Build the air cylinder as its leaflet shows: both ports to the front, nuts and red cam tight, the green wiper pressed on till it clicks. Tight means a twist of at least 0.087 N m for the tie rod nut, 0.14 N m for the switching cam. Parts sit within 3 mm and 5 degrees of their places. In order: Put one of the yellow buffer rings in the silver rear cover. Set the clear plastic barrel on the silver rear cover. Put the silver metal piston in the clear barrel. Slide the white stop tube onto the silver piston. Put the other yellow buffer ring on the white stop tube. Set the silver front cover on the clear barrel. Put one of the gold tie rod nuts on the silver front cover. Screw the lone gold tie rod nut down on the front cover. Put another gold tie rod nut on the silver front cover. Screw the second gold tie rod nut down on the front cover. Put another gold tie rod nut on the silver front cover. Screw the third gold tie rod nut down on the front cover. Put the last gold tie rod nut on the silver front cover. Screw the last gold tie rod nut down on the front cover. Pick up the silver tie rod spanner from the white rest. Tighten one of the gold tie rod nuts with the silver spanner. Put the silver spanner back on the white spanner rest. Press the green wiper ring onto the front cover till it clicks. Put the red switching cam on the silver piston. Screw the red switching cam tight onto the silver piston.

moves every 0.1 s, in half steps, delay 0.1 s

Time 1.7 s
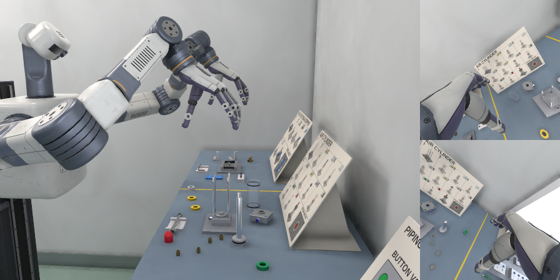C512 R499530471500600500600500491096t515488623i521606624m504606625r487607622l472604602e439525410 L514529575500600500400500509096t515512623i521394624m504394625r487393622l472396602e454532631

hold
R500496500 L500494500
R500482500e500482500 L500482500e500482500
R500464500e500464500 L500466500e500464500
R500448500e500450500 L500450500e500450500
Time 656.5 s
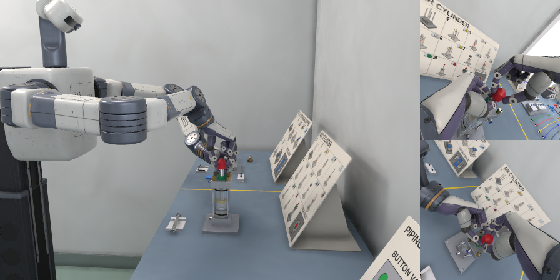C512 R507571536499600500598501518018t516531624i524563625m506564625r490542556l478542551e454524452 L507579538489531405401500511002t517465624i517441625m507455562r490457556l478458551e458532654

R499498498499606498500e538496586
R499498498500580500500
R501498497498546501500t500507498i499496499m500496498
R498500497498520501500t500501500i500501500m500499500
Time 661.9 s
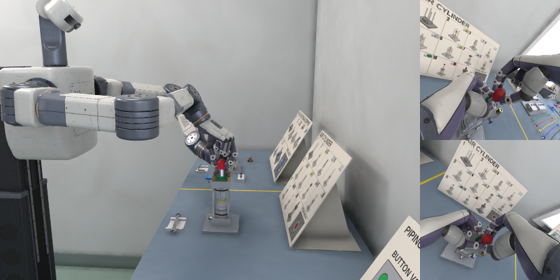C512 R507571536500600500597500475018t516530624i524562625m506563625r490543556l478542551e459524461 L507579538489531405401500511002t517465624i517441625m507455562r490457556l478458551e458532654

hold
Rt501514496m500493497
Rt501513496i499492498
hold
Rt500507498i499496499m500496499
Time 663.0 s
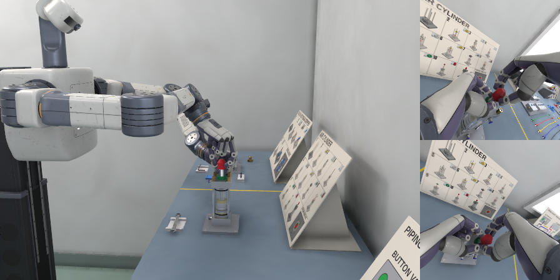C512 R507571536500600499592499461031t516523624i524569626m507570626r490542557l478541552e460524465 L507579538489531405401500511002t517465624i517441625m507455562r490457556l478458551e458532654

Rl501499505
R499500498501494502500t499500500r500500502
R499500498501480502500r500500502l500500503
R499500498500454500500r500500502
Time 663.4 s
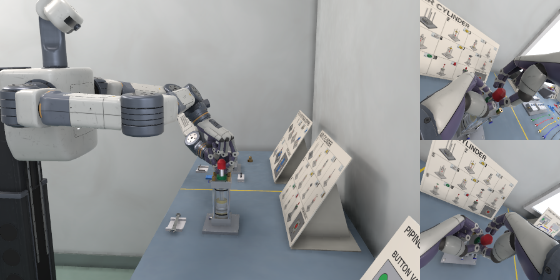C512 R507571536500600500593500464035t515522624i524572626m507572626r490541563l479539557e460524464 L507579538489531405401500511002t517465624i517441625m507455562r490457556l478458551e458532654

R499500498500420500500l500500502
R499500498500394500500r500500502e464498421
R499500498501382502500
R499498498503386501500e466492438
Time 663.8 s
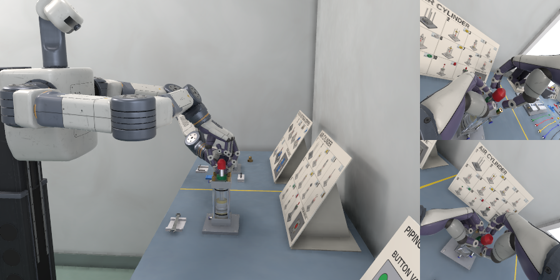C512 R507571536499600499599501516035t515522624i524572626m507572626r490541565l478539559e454524451 L507579538490531405401500511002t517465624i517441625m507455562r490457556l478458551e458532654

R499500498503394501500
R502498499502400499500
R502498499503404501500
R502498499503406501500
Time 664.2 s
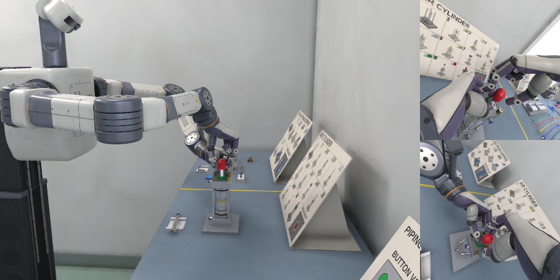C512 R507571535500600498571502570035t515522624i524572626m507572626r490541566l478539559e451524446 L507579538490531405401500511002t517465624i517441625m507455562r490457556l478458551e458532654

R502498499503406501500
R500500500503398501500
R500500500503392501500
R498500501502410499500
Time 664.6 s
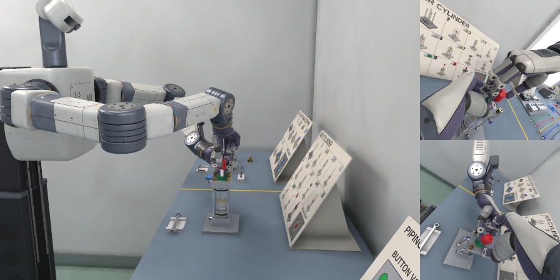C512 R507571535500600499517501599035t515522624i524572626m507572626r490541566l478539559e453529450 L507579538490531405401500511002t517465624i517441625m507455562r490457556l478458551e458532654

R498500501500438500500
R499498498500470500500
R499500498500488500500
hold
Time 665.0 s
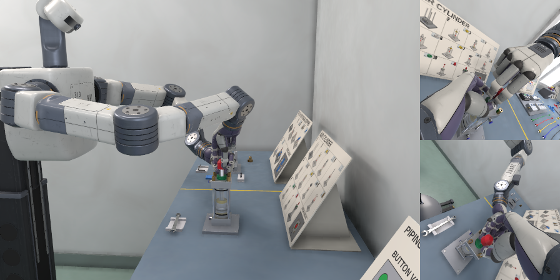C512 R507571536500600500471500596035t515522624i524572626m507572626r490541566l478539559e457532460 L507579538489531405401500511002t517465624i517441625m507455562r490457556l478458551e458532654

R500500500t500505500i500493500m500494500
hold
Rt500505500i499493500m500494500
Rt500504500i499496499m500495499
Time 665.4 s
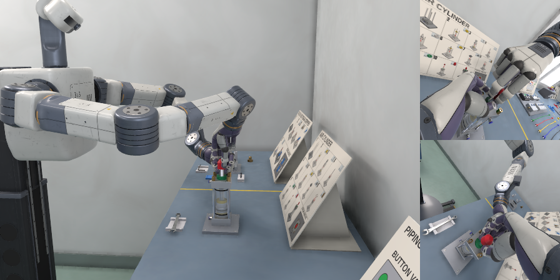C512 R507571536500600500470500595027t515525624i524566626m507568626r490541566l478539559e458532460 L507579538490531405401500511002t517465624i517441625m507455562r490457556l478458551e458532654

Rt500504500
Rt500501500m499499500
Rt501506498i500495499m499496499r500500499l501500499
Rt501513496i499492498m499493497r500500497l501500497
Rt501516495i499491498m500492497
Rr500500497l501500497
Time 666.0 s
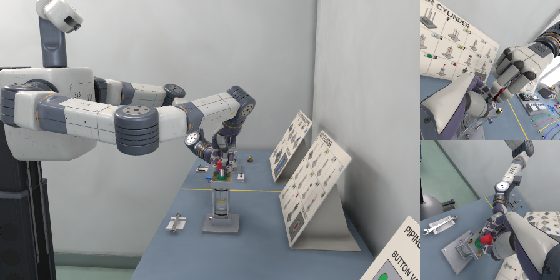C512 R507571536500600500470500596019t515529624i524562625m506563625r490541564l479539558e458532460 L507579538490531405401500511002t517465624i517441625m507455562r490457556l478458551e458532654

R499500498500502500500t501516495i499491497m500492497r500500497
R499500498500516500500l500500498
R499500498500534500500r500500497l500500498
R499500498497566499500
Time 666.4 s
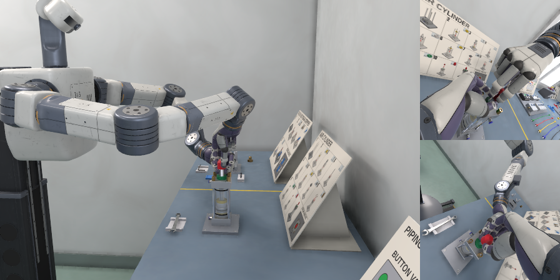C512 R507571536500600500476500597018t515529624i524561625m506563625r491540560l479539555e456532457 L507579538489531405401500511002t517465624i517441625m507455562r490457556l478458551e458532654

R501500497497592499500r500501497l500501498e469482434
R499498498499604498500
R499498498502600499500
R499500498502596499500t503515496r499501499l500501499
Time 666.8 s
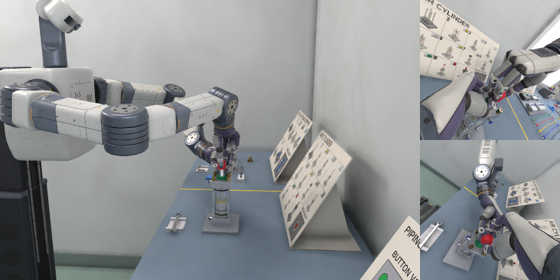C512 R507571536500600499525502597017t514530624i525561625m506563625r491541558l479540553e453529449 L507579538489531405401500511002t517465624i517441625m507455562r490457556l478458551e458532654

R499500498502598499500
R498500497499598498500
R499500498499602498500r500501499l500501499
R499500498497610499500
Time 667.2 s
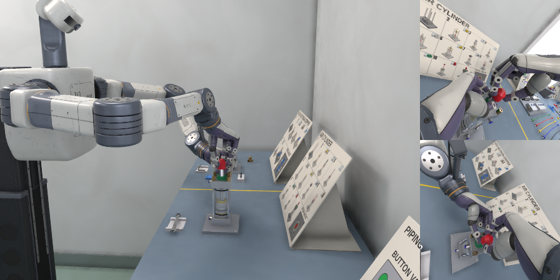C512 R507571536499600500582500557017t514530624i525562625m506564625r490542557l478541552e452524447 L507579538489531405401500511002t517465624i517441625m507455562r490457556l478458551e458532654

R499500498497618499500
R499500498497620499500
R499500498499602498500t503514496
R498498497497572499500t503512497i498492498m500493498
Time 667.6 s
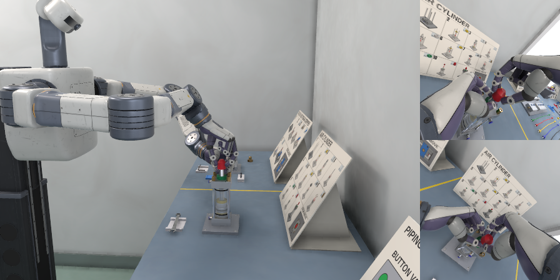C512 R507571536499600500600501495017t515530624i525562625m506563625r490543556l478542551e457524457 L507579538489531405401500511002t517465624i517441625m507455562r490457556l478458551e458532654

R498498497497540499500t501506499i499496499m500497499
Rt499500500i500501500m500501500
Rt499498500i500502500m500503500
Rt500496500i500504500m500504500
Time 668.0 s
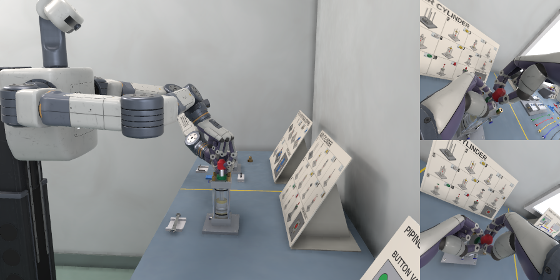C512 R507571536500600500592500462019t515529624i525563626m506564626r490543556l478542551e460525465 L507579538489531405401500511002t517465624i517441625m507455562r490457556l478458551e458532654

R499500498t500493500i500508500m500507500r500498502l500499501
Ri499508500m500505500r500498506l501498505
Rt500497500i499504500r500500505l500499503
Rr500500503l501499505
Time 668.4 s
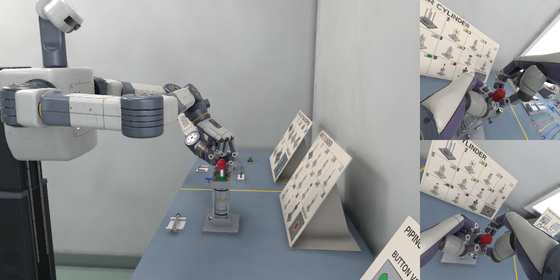C512 R507571536500600499592500461033t515523624i525571626m507571626r490541559l478541553e460524465 L507579538489531405401500511002t517465624i517441625m507455562r490457556l478458551e458532654

R499500498500490500500r500500502l500499504
R499500498500476500500r500500502e493492478
R499500498501444502500r500500502
R499500498501410502500r500500502l501500501
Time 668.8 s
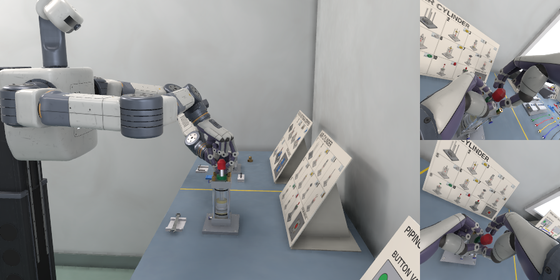C512 R507571536500600499595500467035t515522624i524572626m507571626r490541563l478539558e460524463 L507579538489531405401500511002t517465624i517441625m507455562r490457556l478458551e458532654

R501500497501388502500r500500502e462500417
R499500498503382501500
R499498498503386501500r500499501e466490438
R499498498503394501500r500499501
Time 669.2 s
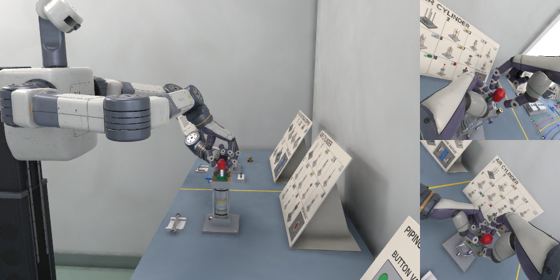C512 R507571536499600499592501540035t515522624i524572626m507571626r490541565l479539559e452524448 L507579538490531405401500511002t517465624i517441625m507455562r490457556l478458551e458532654

R503496498502404499500
R502498499504406499500
R502500499503406501500
R500500500503402501500
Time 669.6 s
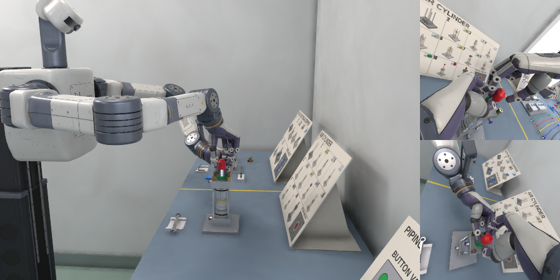C512 R507571535500600499550501587035t515522624i524572626m507571626r490540566l479539559e451526446 L507579538490531405401500511002t517465624i517441625m507455562r490457556l478458551e458532654

R500500500500394500500
R500500500503398501500
R500498500503418501500
R500500500500448500500
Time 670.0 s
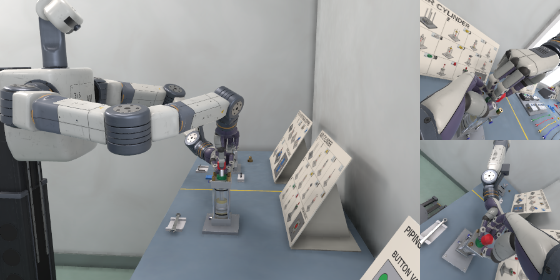C512 R507571535500600500486500599035t515522624i524572626m507571626r490540566l479539559e456531457 L507579538490531405401500511002t517465624i517442625m507455562r490457556l478458551e458532654

hold
R499500498500492500500
hold
R499500498500500500500t500505500i500494500m500494500
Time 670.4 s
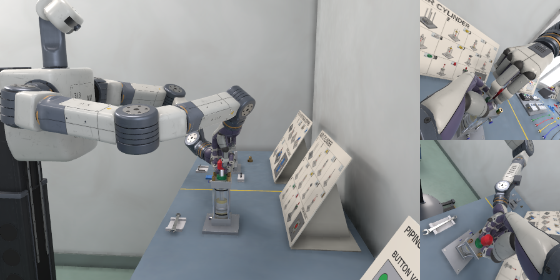C512 R507571536500600500470500596035t515522624i524572626m507571626r490540566l479539559e458532460 L507579538490531405401500511002t517465624i517441625m507455562r490457556l478458551e458533654

hold
Rt500505500i500494500m500494500
Rt500504500i500495500m500495500
Rt500504500
